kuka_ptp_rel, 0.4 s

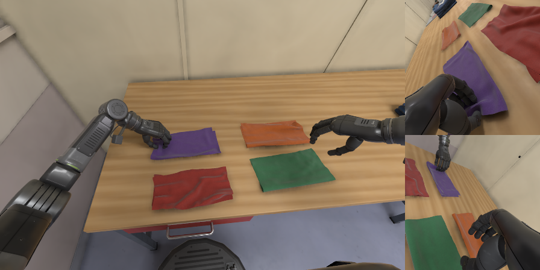R joints 87 104 -93 117 118 -43 -43, 349 -400 972, 14 12 -98, 75 64 18, 41, tips 14 19 124, 21 75 125, 4 75 126, -13 76 122, -28 78 109. L joints 48 25 -40 71 78 -80 -64, 515 127 814, 0 -1 -100, -4 100 -1, 20, tips 16 -36 121, 21 -69 124, 4 -72 124, -12 -72 122, -28 -74 110. Torso joints 303. Base. Head -6 49. Camera 84 -10 1389, 63 -6 -77, -10 -99 0

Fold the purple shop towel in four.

R: GRIP(41.0)
L: PTP_REL {A1 -0.16, A2 0.36, A3 0.20, A4 -0.25, A5 0.24, A6 -0.06, A7 -0.63}
L: GRIP(0.0)
L: SET_thumb({thumb_x -0.2, thumb_y -3.9, thumb_z -0.6})
L: SET_index({index_x 0.0, index_y 6.9, index_z -0.7})
L: SET_middle({middle_x 0.1, middle_y 6.7, middle_z -0.4})
L: SET_ring({ring_x 0.0, ring_y 6.3, ring_z 0.0})
L: SET_little({little_x -0.3, little_y 7.0, little_z 0.0})
